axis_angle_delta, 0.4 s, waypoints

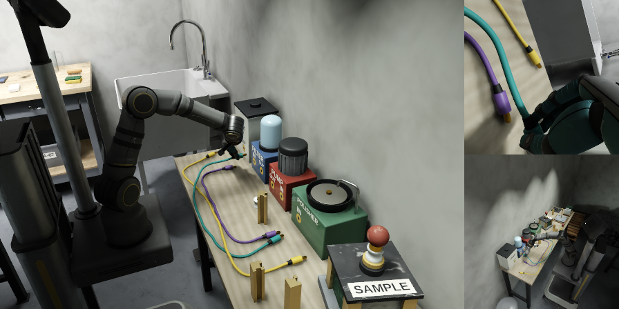R 486 205 77, 36 6 -93, -16 99 0, 12, tips 14 26 105, 18 51 106, 3 51 105. Base. Camera 126 -923 766, 25 83 -50, 95 -32 -5

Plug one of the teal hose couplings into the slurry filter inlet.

position: 1.2 -1.4 -2.9; rotation: -0.10 -0.01 1.00 0.6; gripper: 0.0; thumb: 0.0 1.3 -0.4; index: -0.1 -0.9 -0.3; middle: 0.0 -0.4 -0.2
base: 0.0 0.0 0.0
